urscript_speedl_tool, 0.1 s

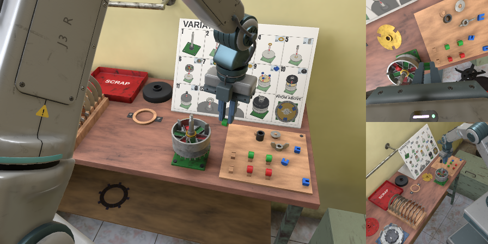R 100 445 548, 0 100 1, 88 0 -48, 13. Camera 578, -1 64 77, 100 2 0

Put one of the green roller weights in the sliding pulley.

speedl(in_tool([-0.064, -0.176, 0.005, 0.00, -0.01, 0.73]), a=5)
rq_move(239)
